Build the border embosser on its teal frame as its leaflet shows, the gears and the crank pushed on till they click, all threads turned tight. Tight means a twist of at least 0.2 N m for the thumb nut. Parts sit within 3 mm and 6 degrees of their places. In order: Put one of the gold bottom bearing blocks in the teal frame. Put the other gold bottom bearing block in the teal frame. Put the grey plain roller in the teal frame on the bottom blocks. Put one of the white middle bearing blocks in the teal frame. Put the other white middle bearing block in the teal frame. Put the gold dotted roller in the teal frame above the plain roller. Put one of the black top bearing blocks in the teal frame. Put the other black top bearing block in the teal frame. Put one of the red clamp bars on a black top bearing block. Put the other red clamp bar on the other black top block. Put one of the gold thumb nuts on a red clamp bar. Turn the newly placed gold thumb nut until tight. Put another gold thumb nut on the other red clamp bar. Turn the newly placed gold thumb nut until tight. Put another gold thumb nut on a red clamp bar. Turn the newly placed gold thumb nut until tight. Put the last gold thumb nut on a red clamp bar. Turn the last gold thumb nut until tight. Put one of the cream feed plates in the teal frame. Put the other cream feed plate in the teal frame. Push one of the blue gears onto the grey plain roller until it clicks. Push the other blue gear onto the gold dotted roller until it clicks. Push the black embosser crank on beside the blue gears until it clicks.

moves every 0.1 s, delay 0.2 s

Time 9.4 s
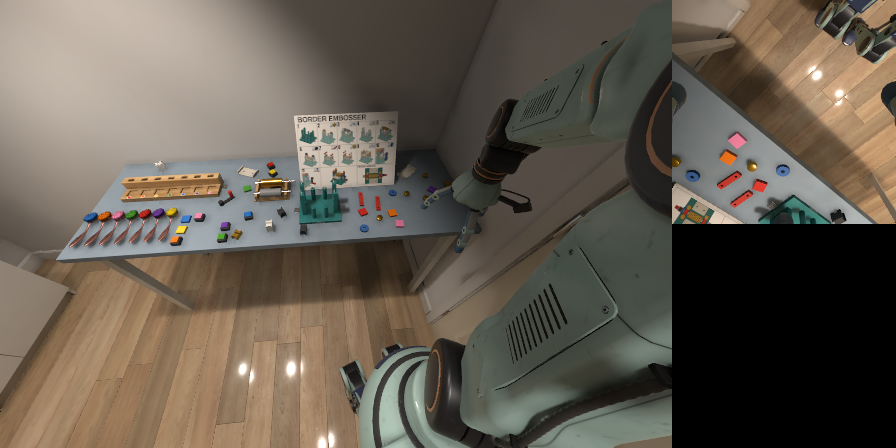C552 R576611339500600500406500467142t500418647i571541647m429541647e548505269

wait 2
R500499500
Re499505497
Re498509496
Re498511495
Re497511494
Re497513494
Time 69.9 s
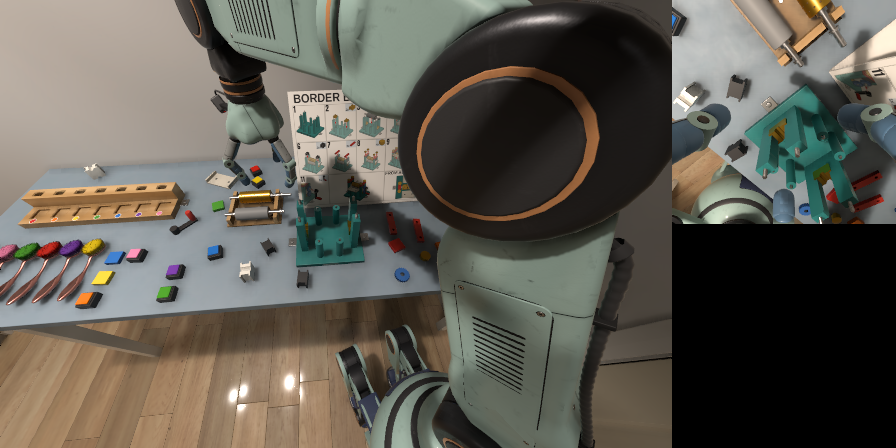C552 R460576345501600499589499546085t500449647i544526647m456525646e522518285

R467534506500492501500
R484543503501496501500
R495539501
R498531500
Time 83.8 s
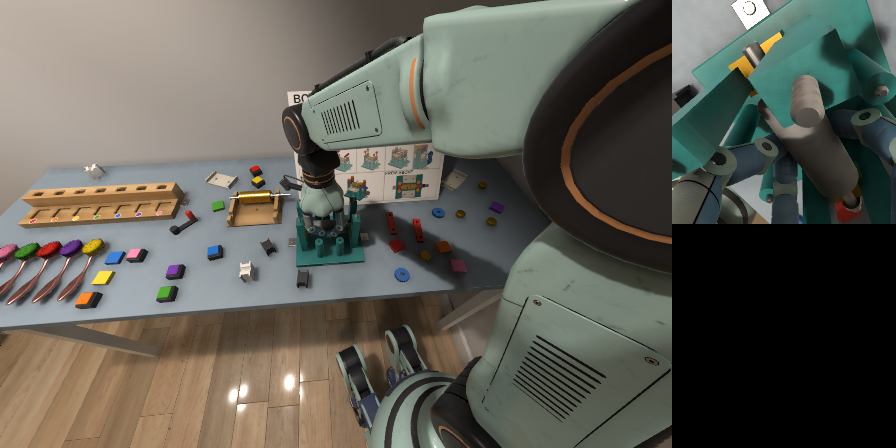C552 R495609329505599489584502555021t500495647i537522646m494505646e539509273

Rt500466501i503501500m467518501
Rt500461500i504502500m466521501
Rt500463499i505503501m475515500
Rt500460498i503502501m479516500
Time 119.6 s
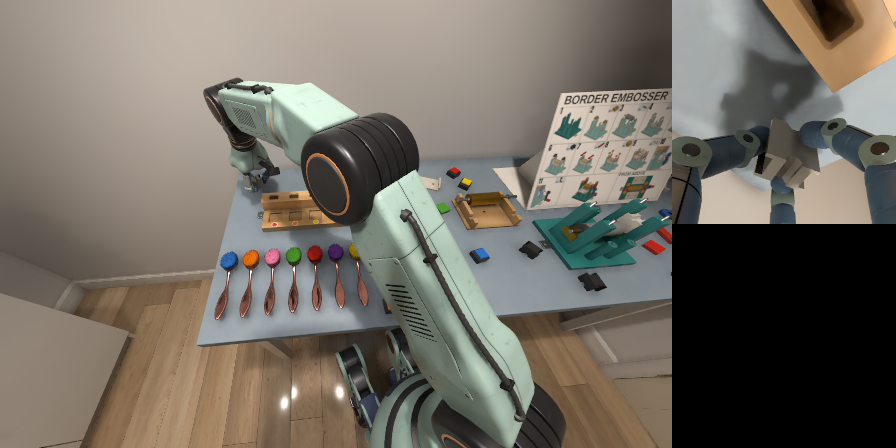C552 R438614375488598517410497457022t500483646i520510646m484508646e505540302

R492514495
R498513498
R500508500
hold
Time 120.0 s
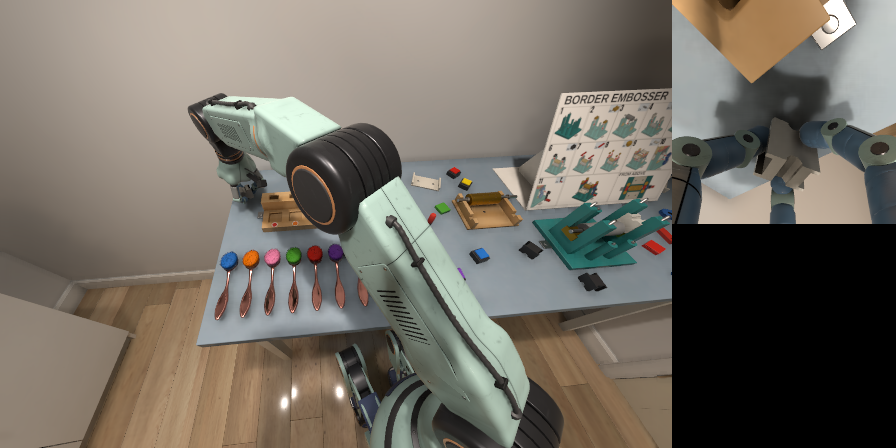C552 R433620371488598516410496457022t500483646i520510646m484508646e503542302

hold
hold
R500502500
R500503500
hold
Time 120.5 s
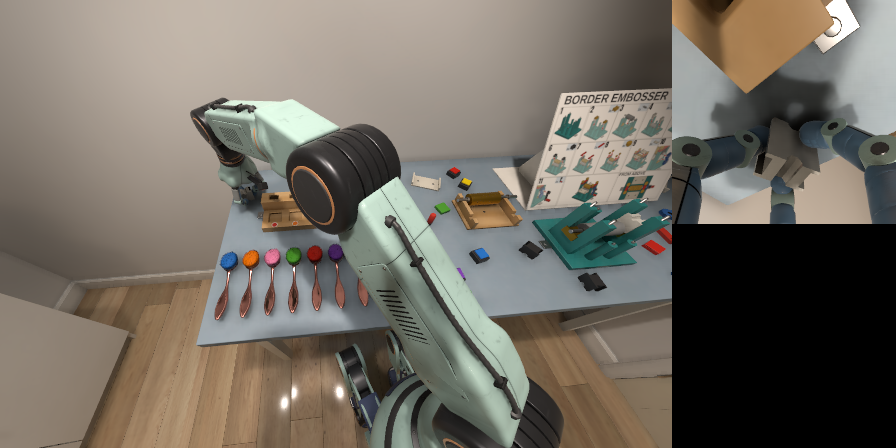C552 R433621372487598516410496457022t500483646i520510646m484508646e503543302

hold
Rt500502499i494497498m507498498
Rt500501499i498499499m502499499
Rt500499500i501501500m499501500
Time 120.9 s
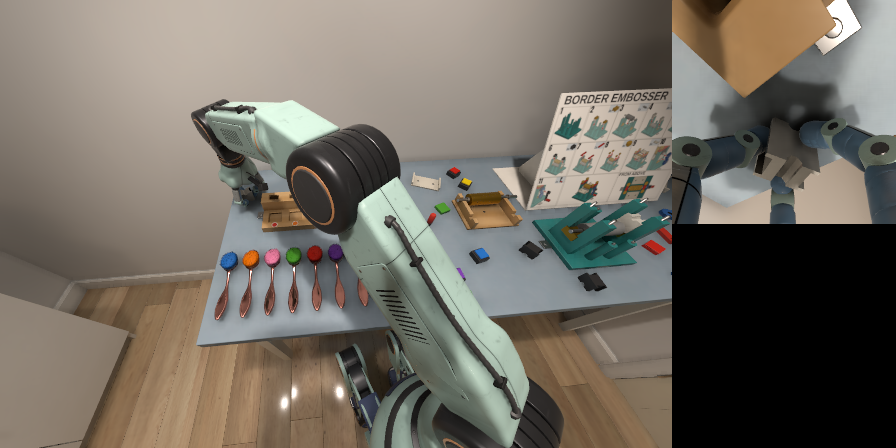C552 R433622372487598516410496457022t500483646i520510646m484508647e503543302

Rt500497500i503502500m497502500
Rt500495500i504503500m496503500
Rt500483501i515509500m484510500
Rt500483501i512508500m485510500
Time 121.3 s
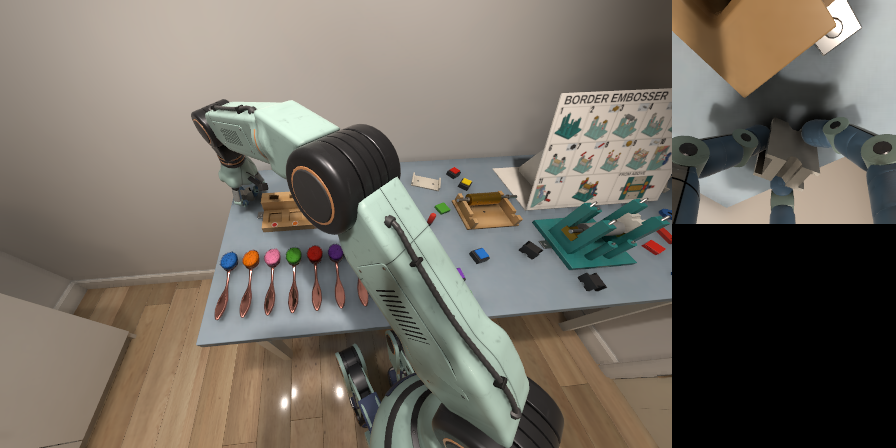C552 R433622372487598516410496457028t500480646i522512646m481509647e503543302

Ri508505500
R500501500t500494500i504503500m495504500
hold
R500499500t500495500i506504501m496503500
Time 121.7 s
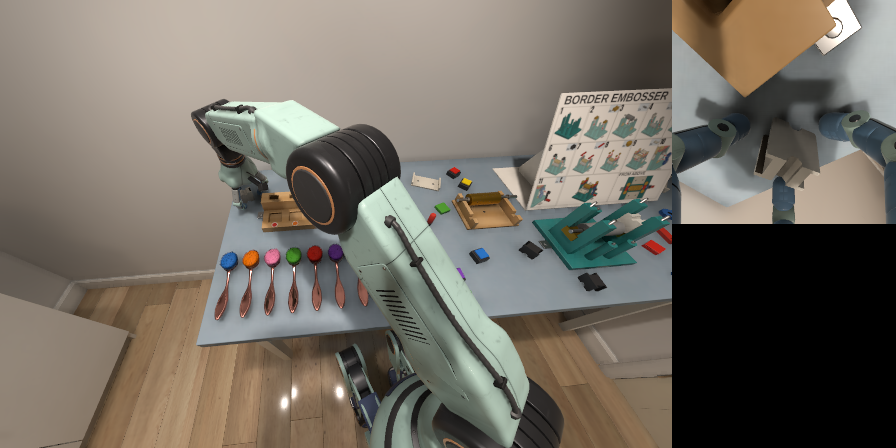C552 R433621372487598516410496457059t500463647i532518646m467519647e503543302

R500491500t500491500i512507501m492504500
R500480500i512507500
R502469500501498499500i505503500
R505463502501494499500i500500499
R513466505500483496500
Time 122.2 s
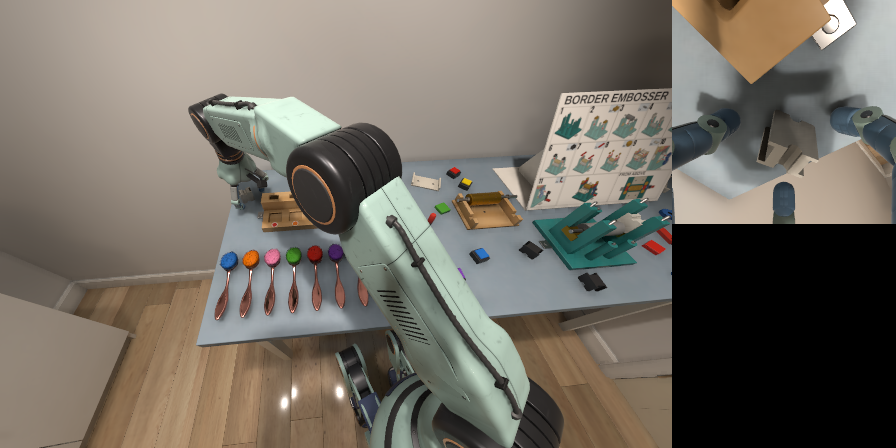C552 R433616372488598516410496456077t500454647i543525647m461522647e503541301

R522471509499471493500i498499500m500501500
R526482510499466493500
R525491510499467494500
R520497508499473495500
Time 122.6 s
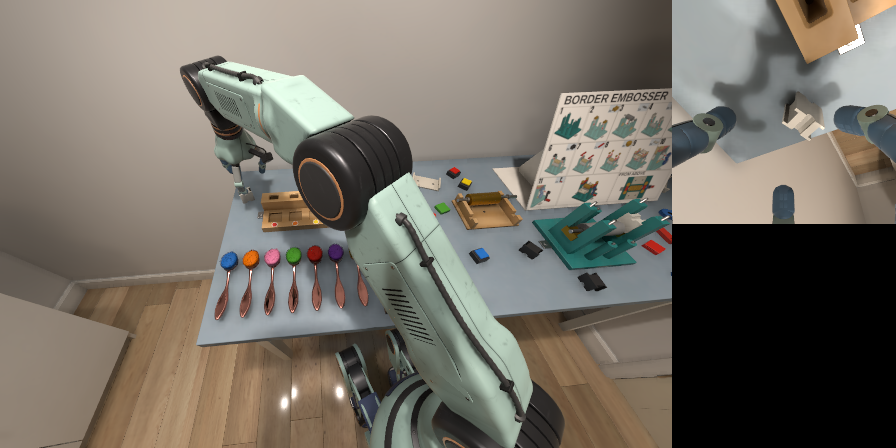C552 R440602374490599513428501430078t500453647i541524646m460523647e507540302

R515500507499479496500
R511501505499484497500
R509501503500489498500
R504500501500494499500
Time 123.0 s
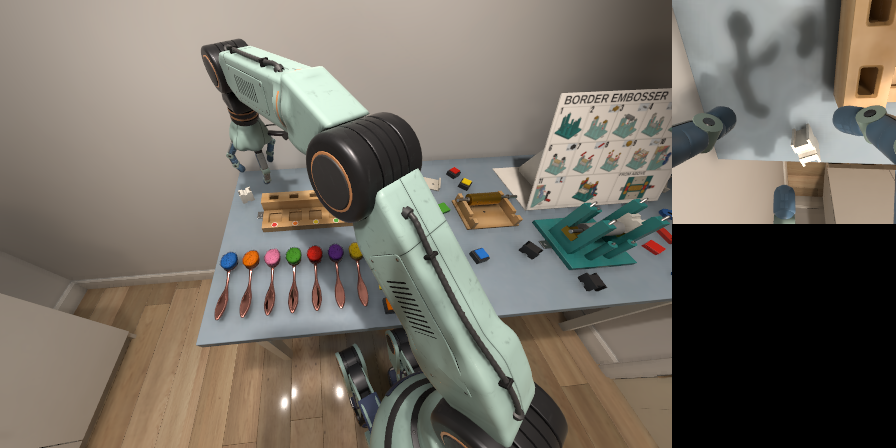C552 R448601378492599508459504409078t500453647i541524647m460524647e509541305

R501499500
hold
hold
B500502500
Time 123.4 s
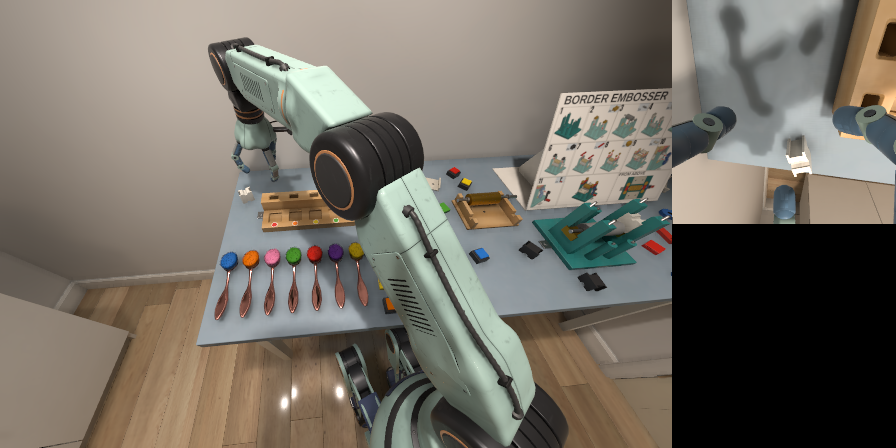C552 R450601378493599507467504406078t500453647i541524647m460524647e509541305

B502508500
B504517500
B505524500
B506528500
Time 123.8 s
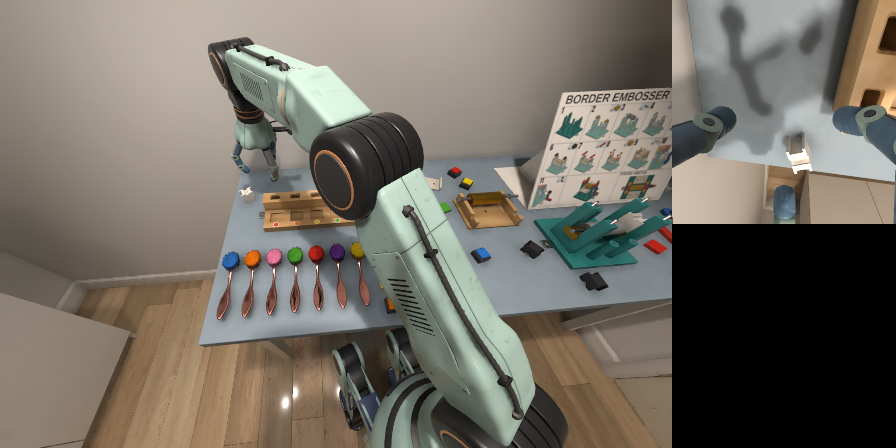C552 R450601378492599507467504406078t500453647i541524647m460524647e509541305

B506529500
B506528500
B505523500
B503515500
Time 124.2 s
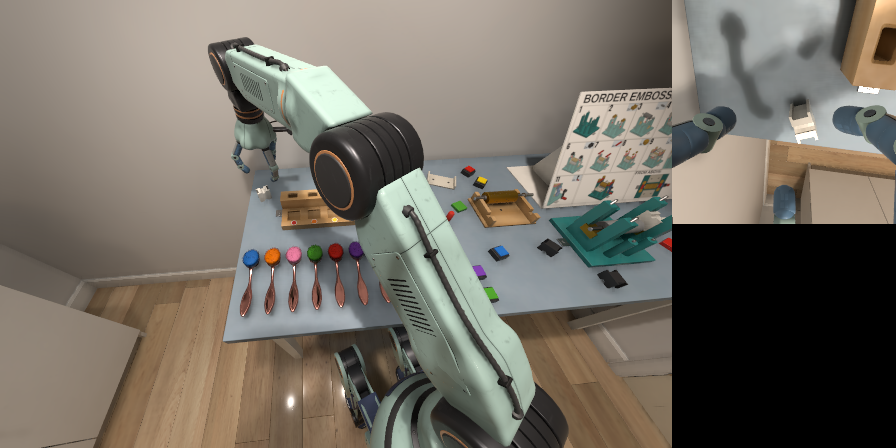C552 R450601378493599507467505406078t500453647i541524647m460524647e511541305

B501507500
hold
hold
hold
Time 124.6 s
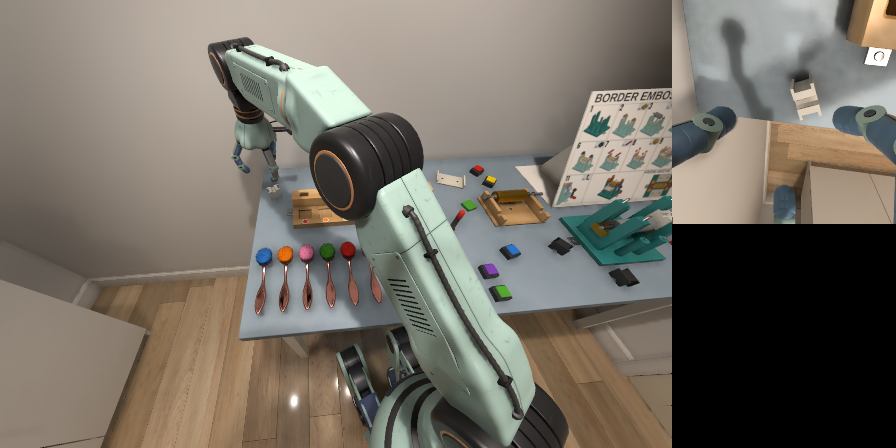C552 R450601378493599507467505406078t500453647i541524647m460524647e509541305

hold
hold
R500506500
R500512500
R500513501
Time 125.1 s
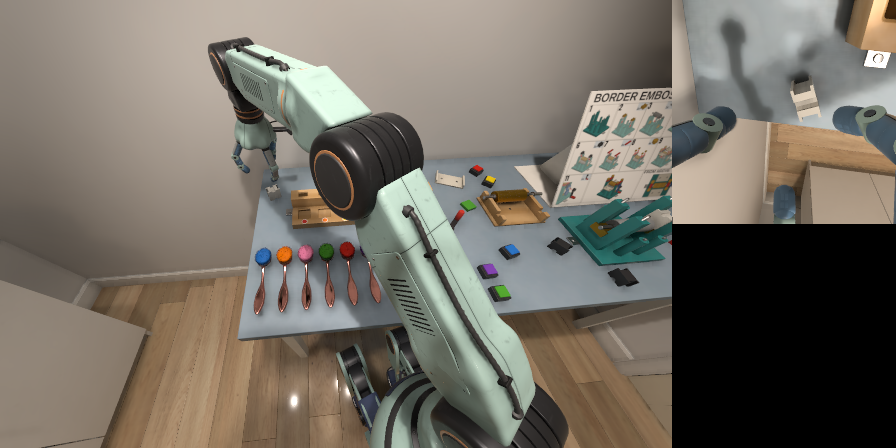C552 R450601378493599507467505406078t500453647i541524647m460524647e509541305

R500510500
R500505500
hold
hold
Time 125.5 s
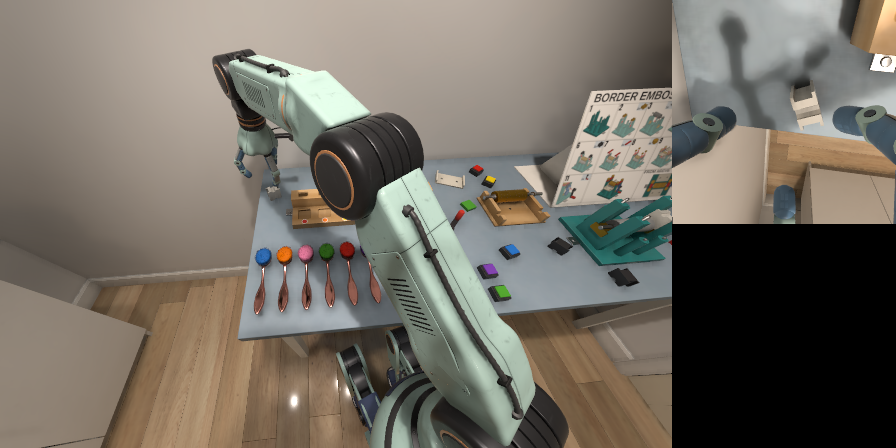C552 R450606378493599507467504406078t500453647i541524647m460524647e509541305

R500509500501504500500
R500518501501508499500
R500523501500511499500
R500525501500512500500
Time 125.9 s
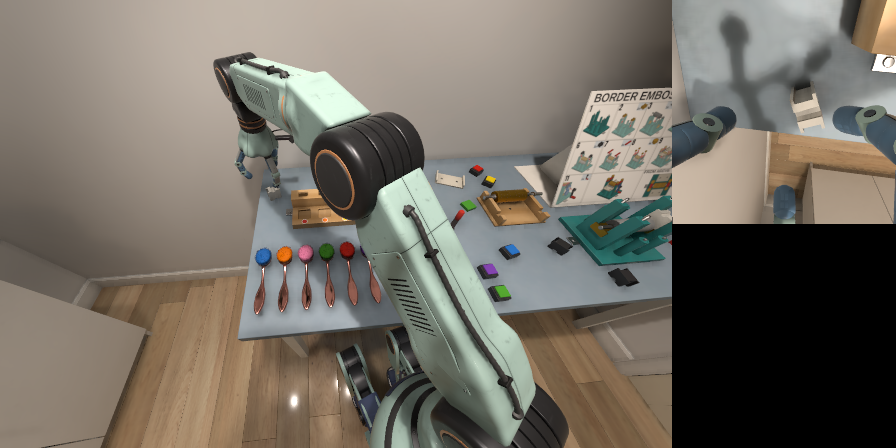C552 R450610378494599508461505408078t500453647i541524647m460524647e509541305

R501523501500510500500
R501518501500506500500
R500514501
R500511500
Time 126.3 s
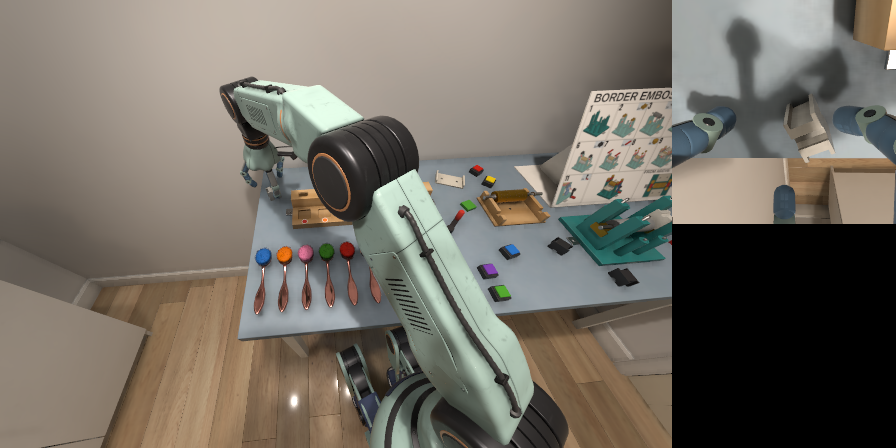C552 R451618379495600509449505414078t500453647i541524647m460524647e508543306

R500509500
R500506500
hold
R499506501t500505500i496497501m504497500
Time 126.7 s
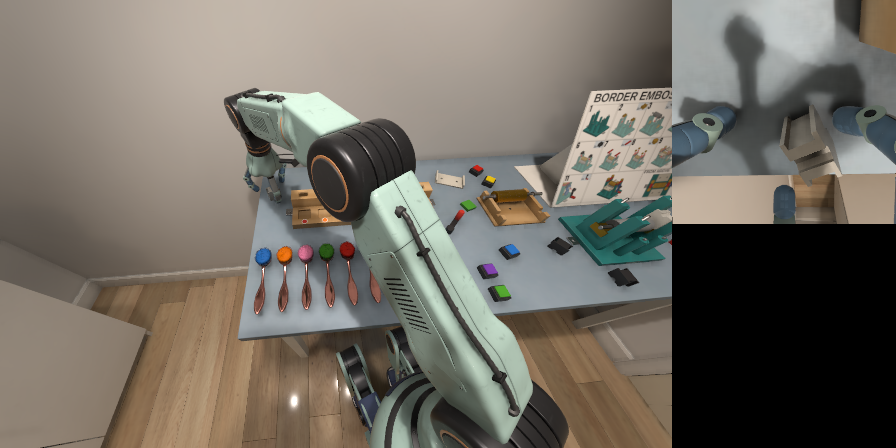C552 R450622379495600509448505415077t500453647i540523646m460524647e508544307

hold
Rt500505500m504497500
Rt500505500i496498501m505497500
Rt500505500m505497500
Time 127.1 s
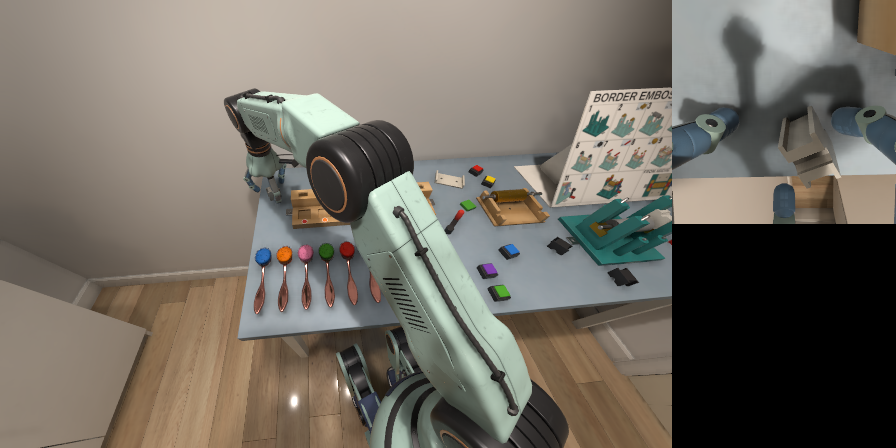C552 R450622379496600508448505415071t500458647i539523646m463521647e507544307

Rt500505500i496498501m505497500
Rt500506500i500500501m505497500
R499505502502500501500t500506500m505497500
Rt500506500m505497500
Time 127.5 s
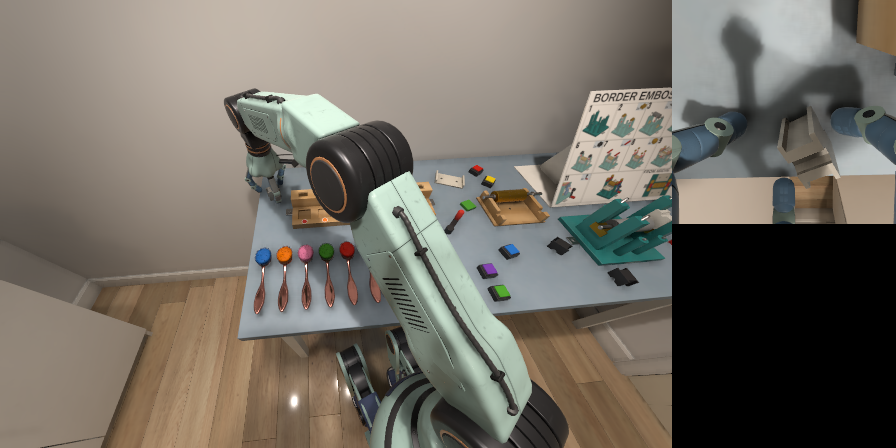C552 R450622379496600508448504415063t500464647i539523646m468518647e507544307

Rt500506500m505497500
Rt500506500i500500501m505497500
Rt500506500m505497500
Rt500506500m505497500
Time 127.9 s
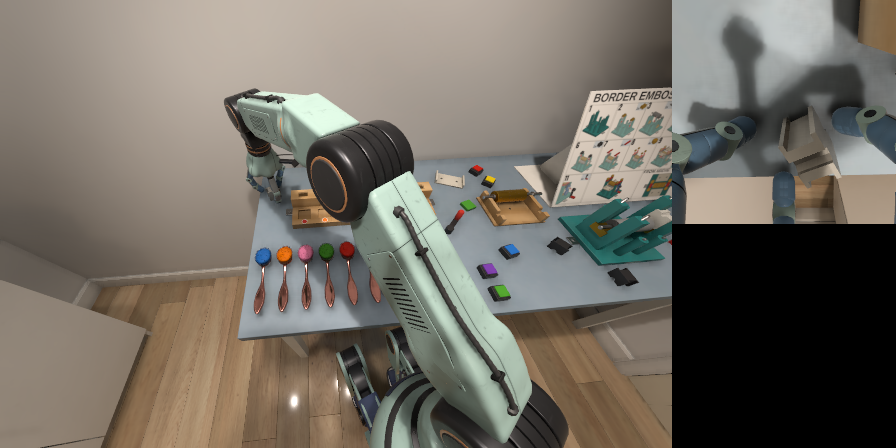C552 R450622379496600508448505415055t500471647i540523646m474515647e508544307

Rt500506500m505497500
Rt500506500m505497500
Rt500506500m505497500
Rt500506500m505497500
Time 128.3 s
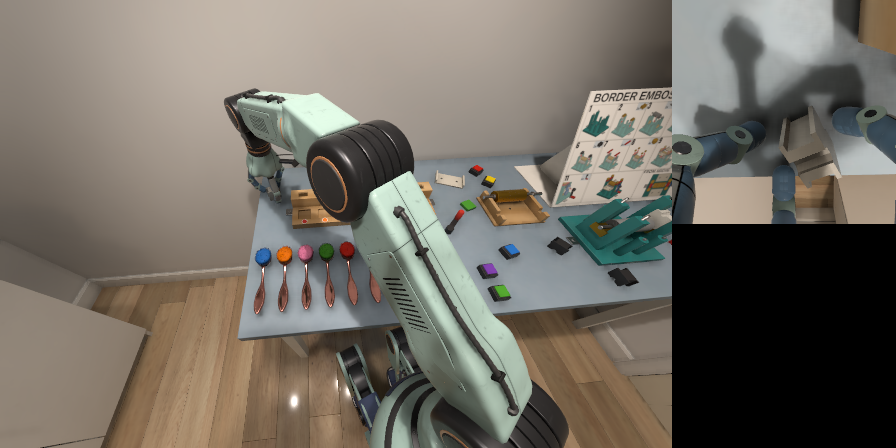C552 R450622379496600508448505415044t500479647i540523646m480511647e508544307

Rt500506500m505497500
Rt500506500m506497500
Rt500506499m506497499
Rt500506499m506497499
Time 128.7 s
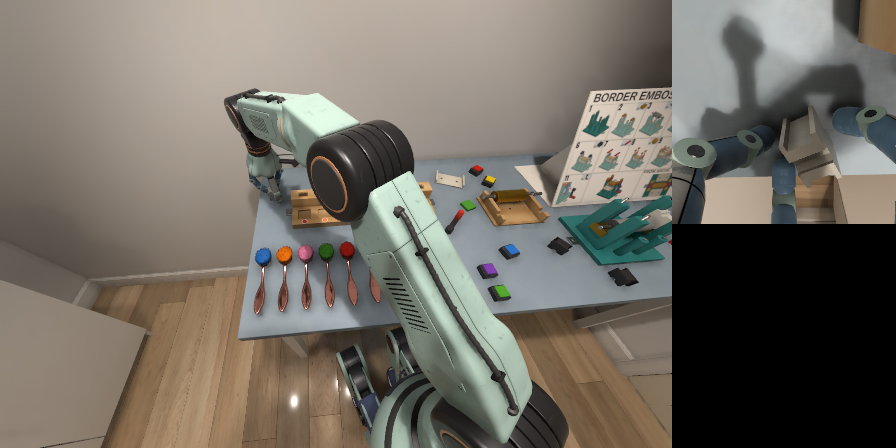C552 R450622379496600508448505415035t500486647i540523646m486508647e508544307

Rt500505500m505497500
Rt500504500m504497500
Rt500504500m504497500
Rt500502500
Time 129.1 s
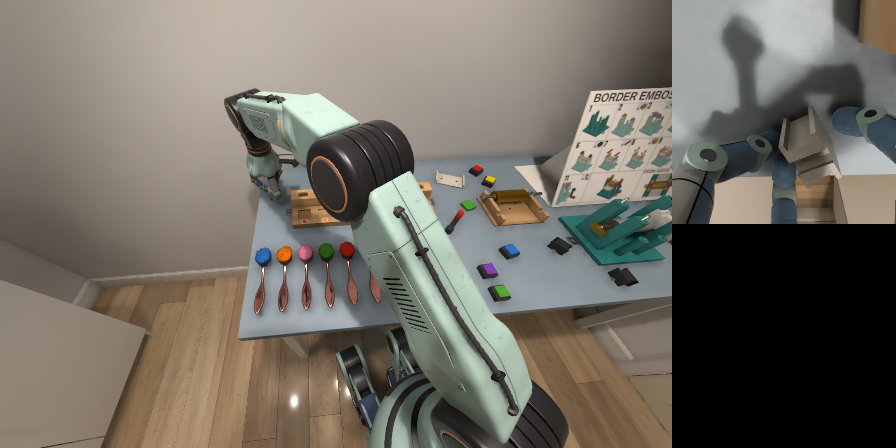C552 R450622379496600508448505415027t500492647i540523646m491505647e508544307

Rt500503498i495497500m505497497
Rt500504498i494496501m506497497
hold
R499505501i495497501
Rm504496497
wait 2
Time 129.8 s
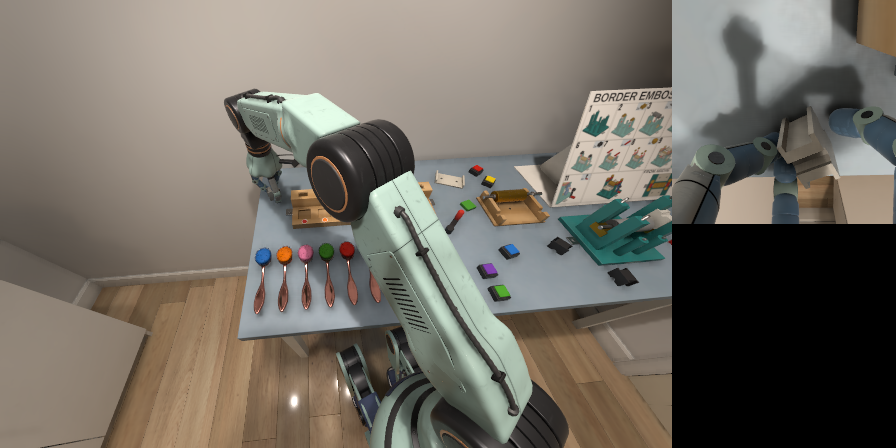C552 R451622379496600508448505415023t500494645i538522646m494505646e508544307

hold
hold
hold
Rt500502498m504497497
hold
hold
Rt500502499
hold
Rm503497498
Rt500502499
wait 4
Rm503498498
Rt500501499
hold
hold
hold
R499506502
hold
hold
R499505502
hold
R499504502
hold
R499502502500500500500
R498495502496500498500
R499488502493500496500
R500488500494500497500i499499500
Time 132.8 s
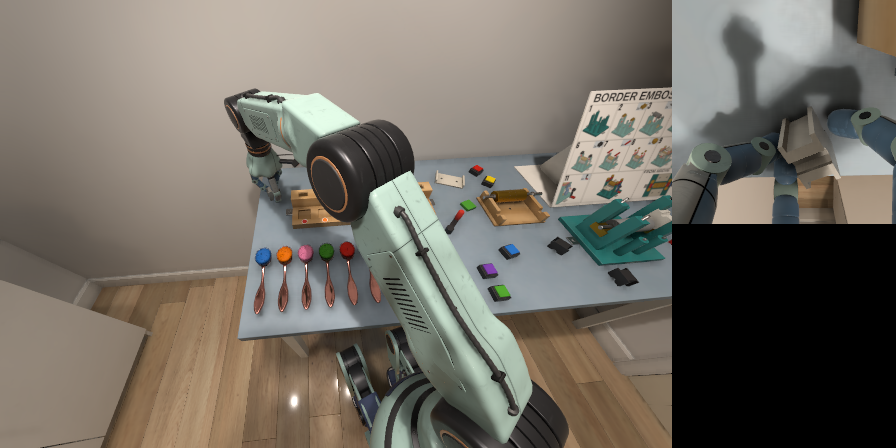C552 R450621379497600505448503415021t500494645i535520646m494505646e507546308

R501494498
R501498498t500500501i496498500m501499501
hold
hold
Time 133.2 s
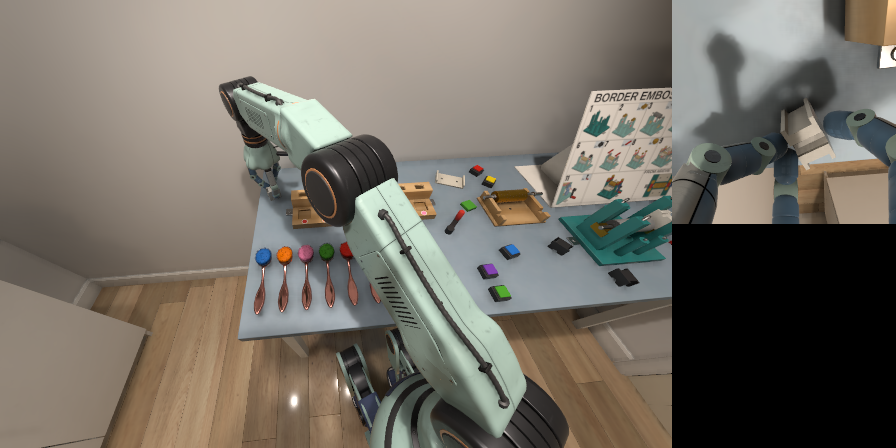C552 R451618378500600500448500414020t500494646i534520646m494506646e505550310

Ri496498501
Ri496498500m502498499
Ri496497500
Rt500500499i499499499m502498498
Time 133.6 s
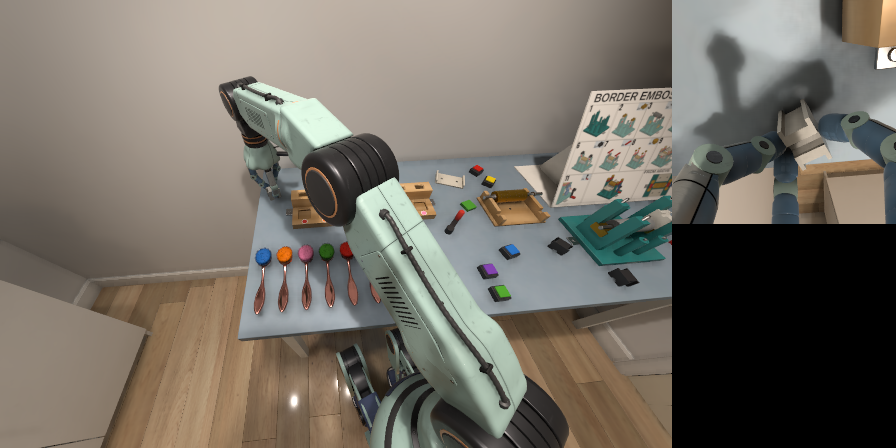C552 R451618378500600500448500414017t500493647i530517647m493505648e505550310

R500499500t500504498i495497499m507496496
R500498500t500506496i492495497m510494494
R500497500
R500494500t500506497
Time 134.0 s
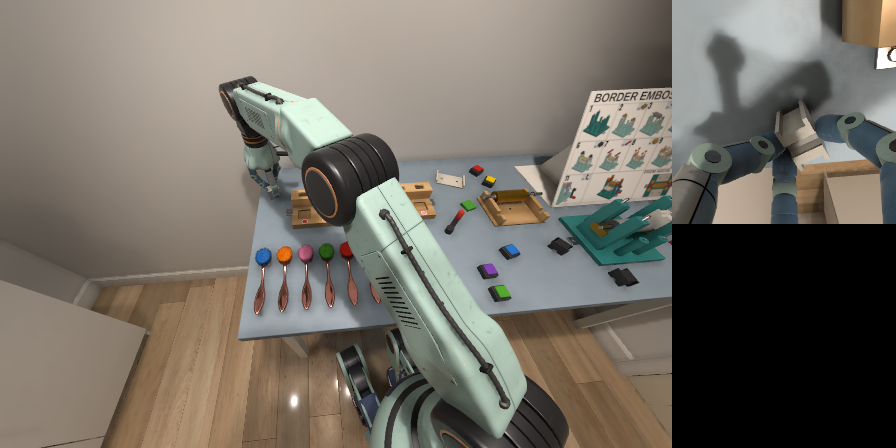C552 R451618378500600500448500414015t500493646i528516646m494504647e505550310

R500486500
R501478500m509494495
R501469499t500507497
R501462498
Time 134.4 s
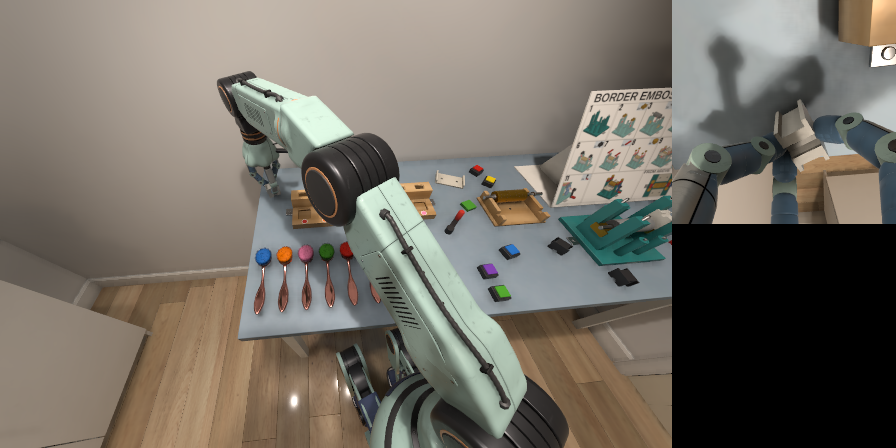C552 R451612378500600500448500414014t500494646i528516646m494504647e505550310

R504453494
R509448489m509494494
R516449482500501499500
R524455478500502499500
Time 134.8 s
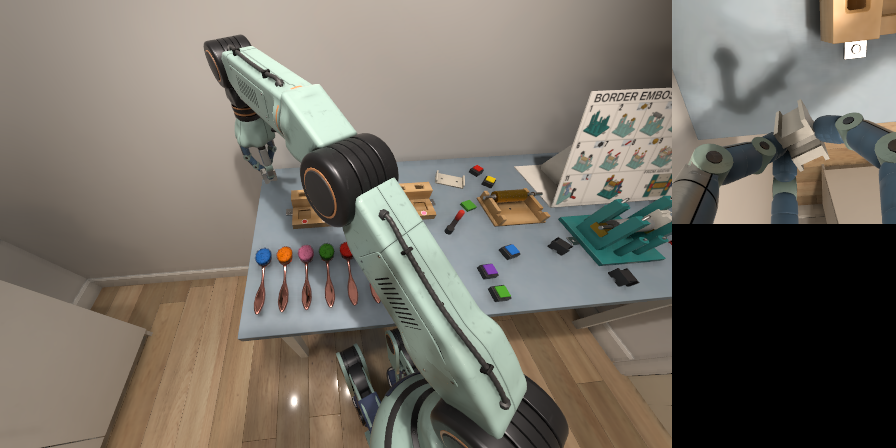C552 R453592376499600501448500414014t500494646i528516646m494504647e506548308

R536467479499506500500
R547479482499510500500
R554489486500513500500
R556496488500515500500
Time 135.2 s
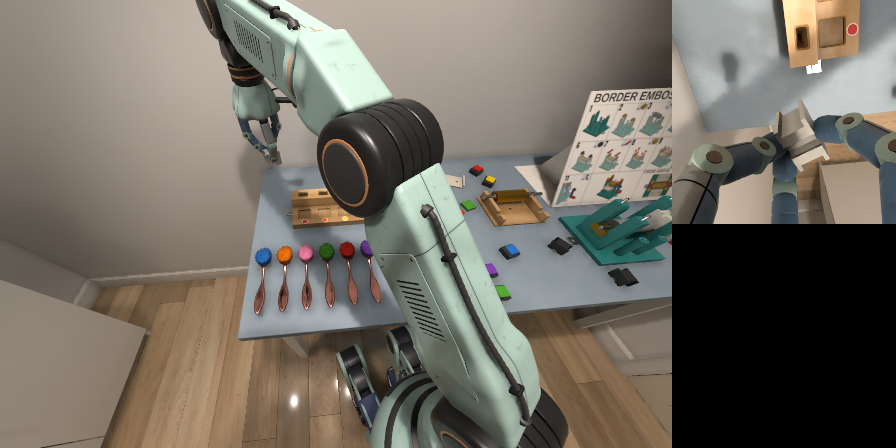C552 R464578368500600500443500418014t500494646i528516646m494504647e519528297

R557500490499515499500
R557500491499515499500
R556500492500515499500
R556500491500515499500
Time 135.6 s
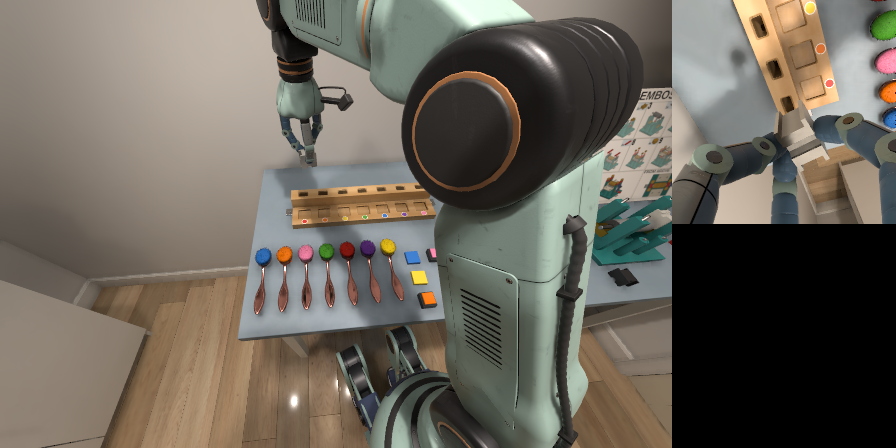C552 R489576363500600500426500433014t500494646i528516646m494504647e534515285

R556500491500515499500
R556500491500515499500
R556500491500515499500
R556499491500515499500
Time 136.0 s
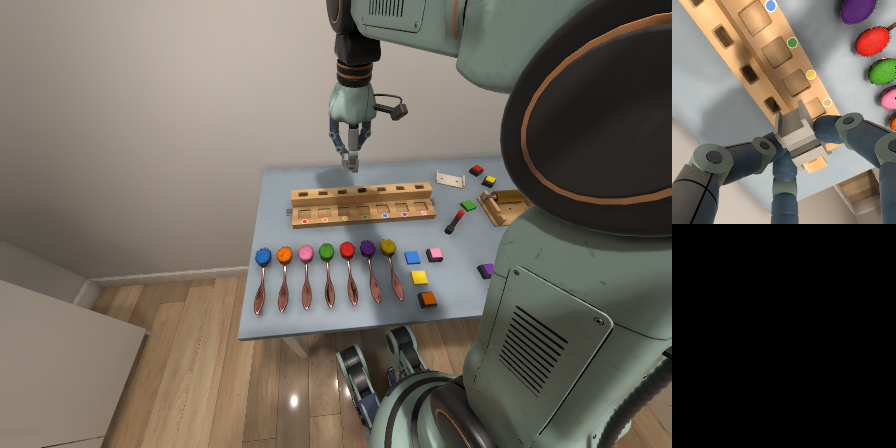C552 R514576359500600501413500451014t500494646i528516646m494504647e542509274

R557499491500516499500
R556500491499515499500
R556500492499515499500
R557500492500515499500
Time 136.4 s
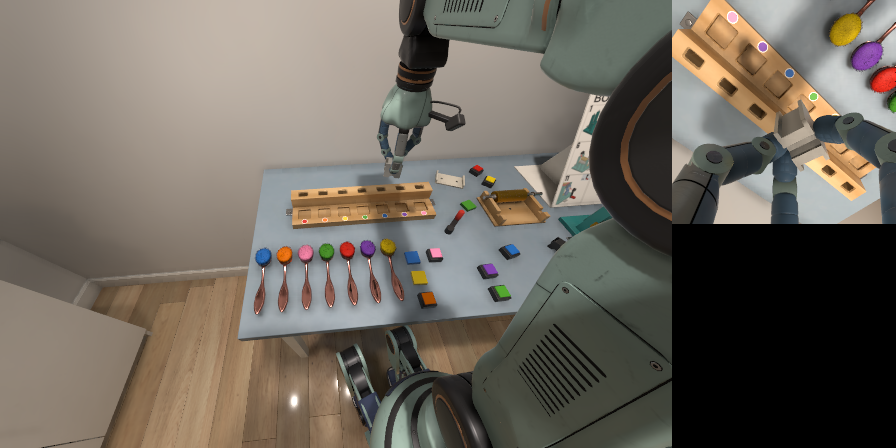C552 R542576355500600500403500476014t500494646i528516646m494504647e545506267

R557500492500515499500
R557500492500515499500
R556500492500515499500
R556500492499515499500
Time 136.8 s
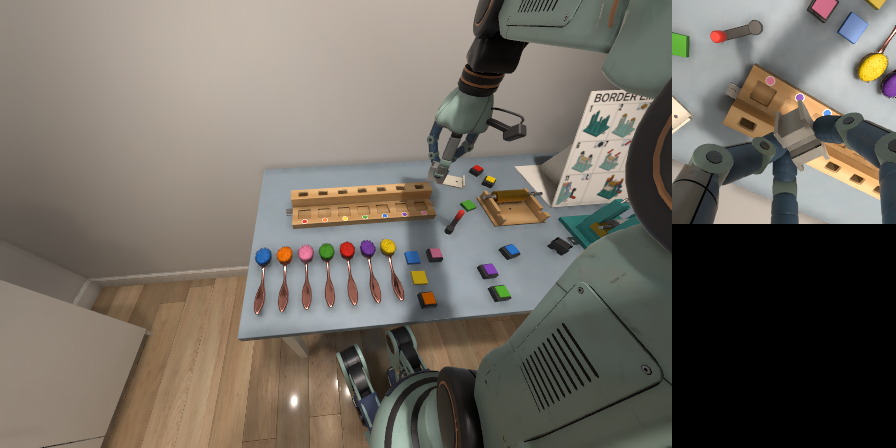C552 R567576351499600501400499499014t500494646i528516646m494504647e546506266

R557500492499515499500
R558500492500515499500
R557500492500515499500
R558499493500515499500
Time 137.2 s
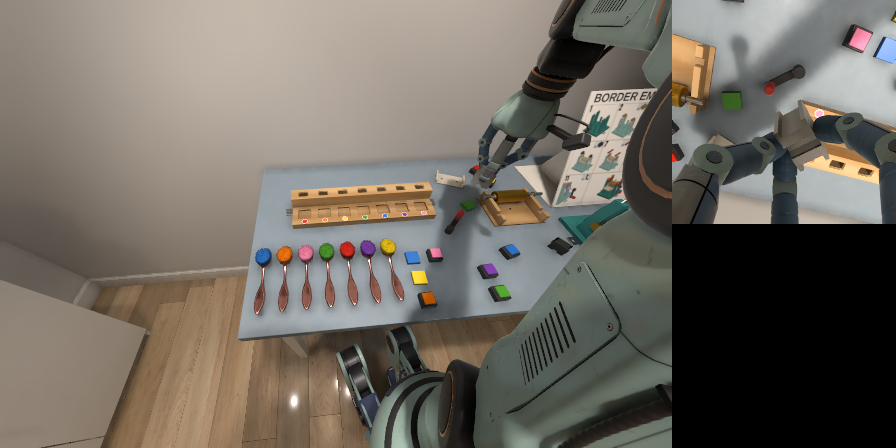C552 R592576346499600501402499521014t500494646i528516646m494504647e549507270

R558500493499515499500
R558501492499515499500
R558501492500516499500
R558500492500516499500
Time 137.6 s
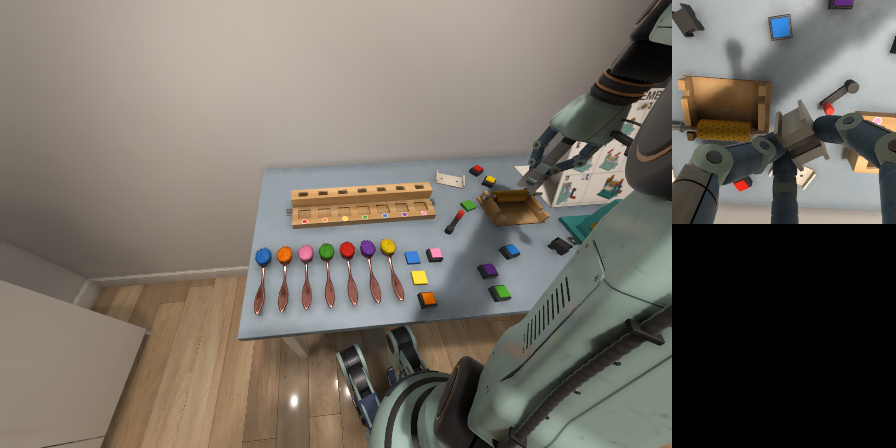C552 R617576343499600500410499543014t500494646i528516646m494504647e559510277

R558500492500515499500
R558500492500515499500
R557500491500515499500
R557501491500515499500
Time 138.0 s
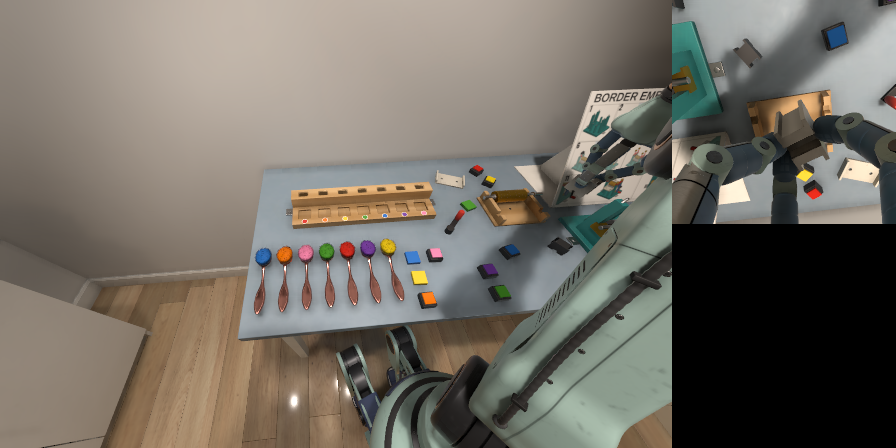C552 R642576339500600501422499563014t500494646i528516646m494504647e574515284

R554503492500514500500
R549505493500513500500
R536511495500510499500
R523517496500507499500
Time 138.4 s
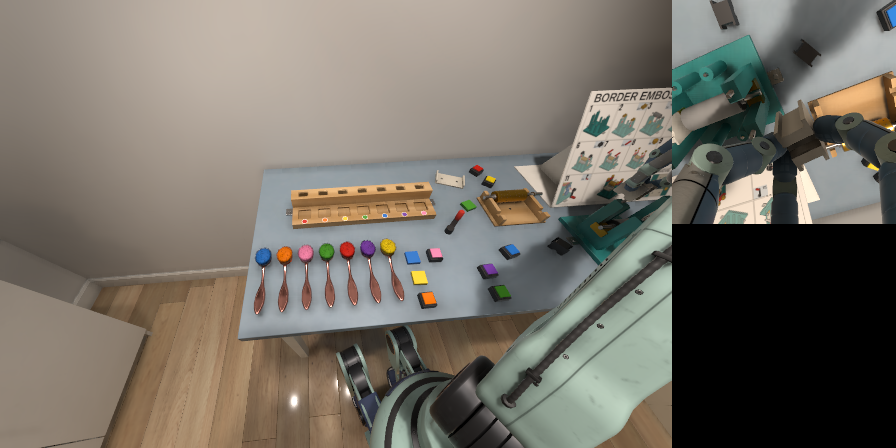C552 R663577335499600501436499577014t500494646i528516646m494504647e592524288

R510517498
R504515500
R500509501
hold
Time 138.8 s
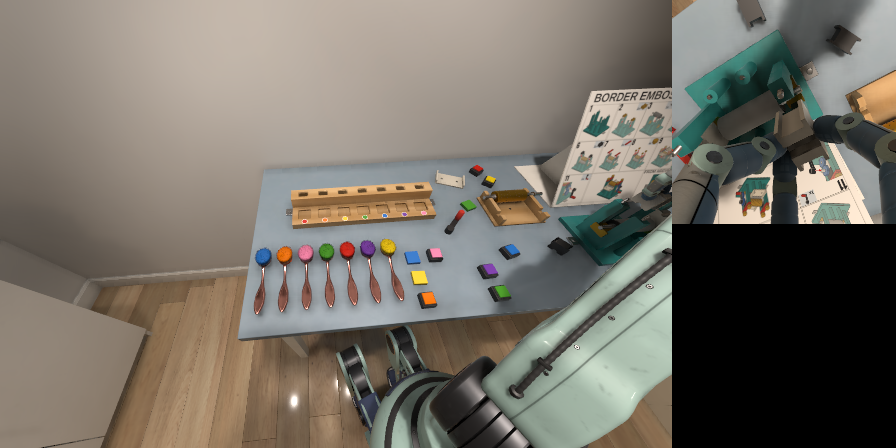C552 R672584334500600501442499582014t500494646i528516646m494504647e597527288

hold
hold
R501502500500501500500
R501504500
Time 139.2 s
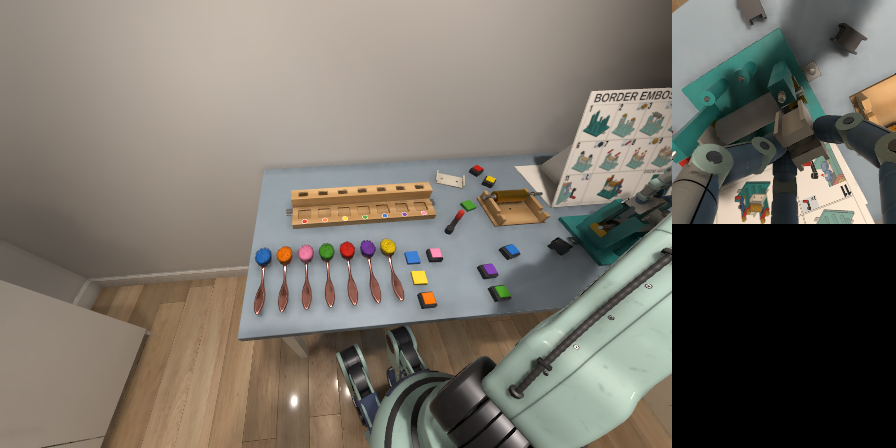C552 R672585334500600501442499582014t500494646i528516646m494504647e597527288

R501505500500501499500
R501504500500501499500
hold
hold
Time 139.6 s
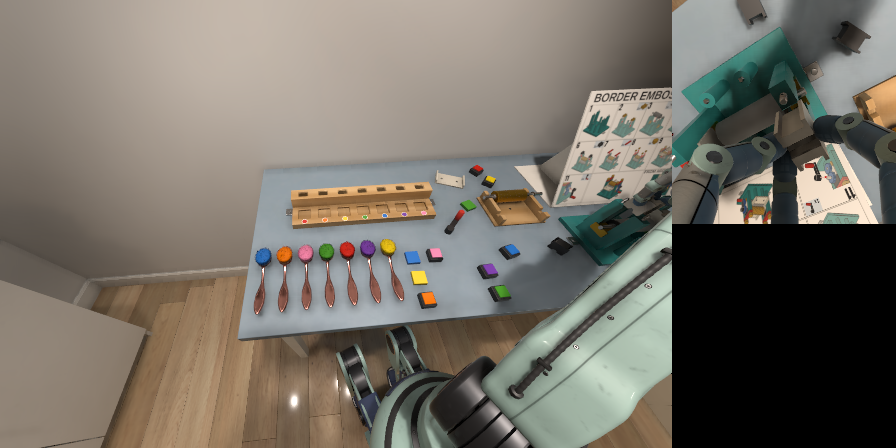C552 R672587334501600501444500583014t500494646i528516646m494504647e597527289

hold
R499500500
R500502500
R500503500
R500504500
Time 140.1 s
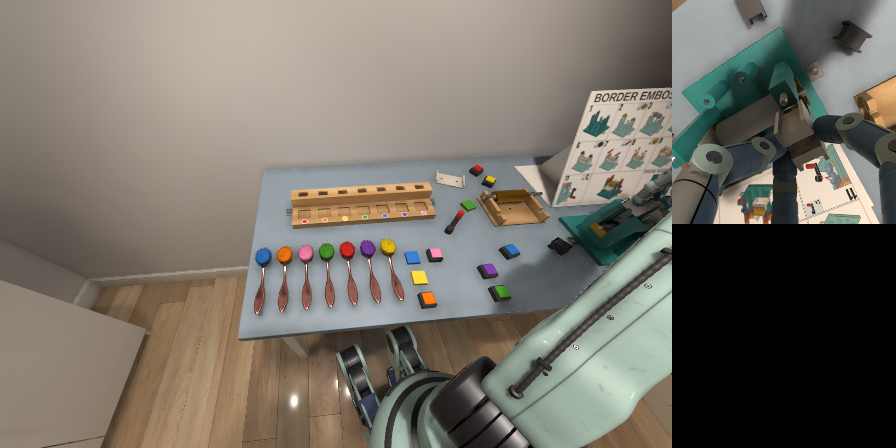C552 R672588334501600501444500583014t500494646i528516646m494504647e597527289

R500503500
R500503500
R500502500
hold
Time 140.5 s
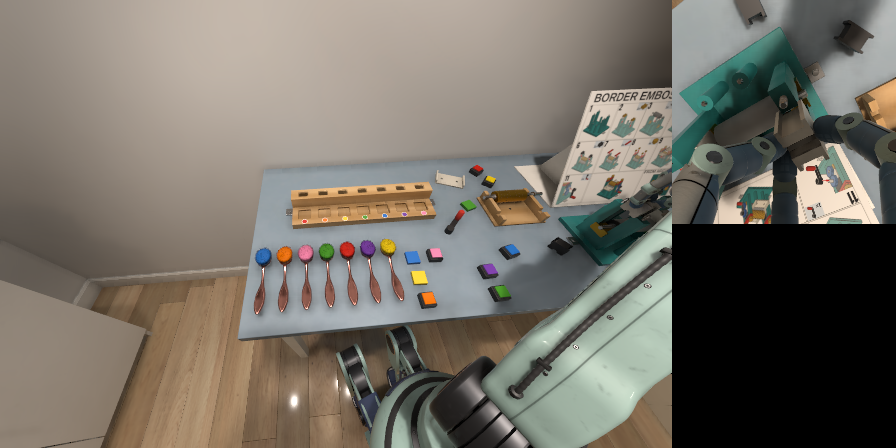C552 R672589334501600501444500583014t500494646i528516646m494504647e596527289

hold
R500507500
R500514500
R500520500
R500521500
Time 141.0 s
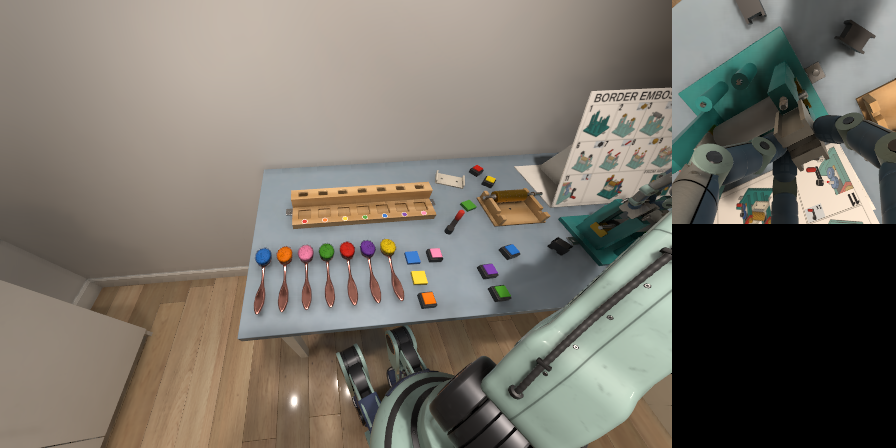C552 R672592334501600501444500583014t500494646i528516646m494504647e596527289

R500520500
R500515500500500501500
R500510500
R500508500
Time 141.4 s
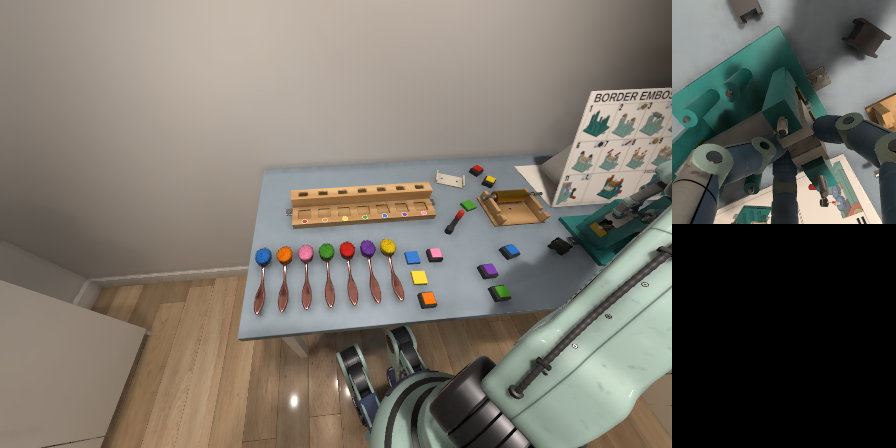C552 R672600334500600501444500583014t500494646i528516646m494504647e597528290

R500506500
R500504500
R500502500
hold
